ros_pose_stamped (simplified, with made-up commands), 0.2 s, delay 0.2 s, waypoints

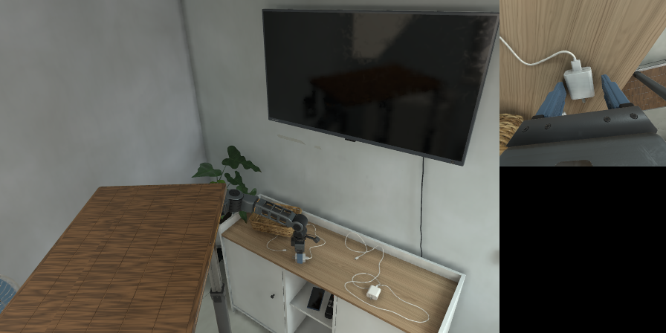R 507 -607 31, 0 0 -100, -100 8 0, 68. Camera -913 -553 1420, 86 10 -50, 7 -99 -8
pose: {position: {x: 0.5067, y: -0.6069, z: 0.0310}, orientation: {x: 0.677, y: -0.736, z: 0.000, w: 0.001}}
gripper: {position: 0.0680}

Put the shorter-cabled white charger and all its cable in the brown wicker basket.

pose: {position: {x: 0.5062, y: -0.6074, z: 0.0209}, orientation: {x: 0.677, y: -0.736, z: 0.001, w: 0.001}}
